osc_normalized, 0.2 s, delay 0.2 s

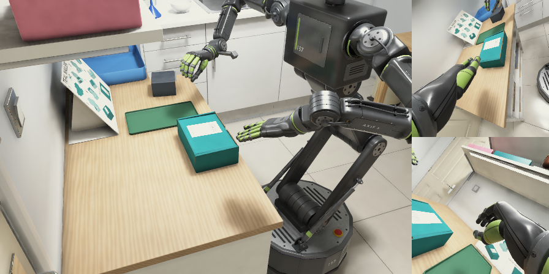R 432 -272 990, 67 36 -65, 56 33 76, 17, tips 15 31 125, 21 62 125, 4 63 125, -13 63 121, -28 65 109. L 429 265 991, 3 -8 -100, -45 89 -8, 29, tips 55 -104 74, 27 -146 94, 4 -150 106, -18 -142 101, -40 -123 85. Base. Camera 919 864 1589, -35 -73 -59, -89 45 -3

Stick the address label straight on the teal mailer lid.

done
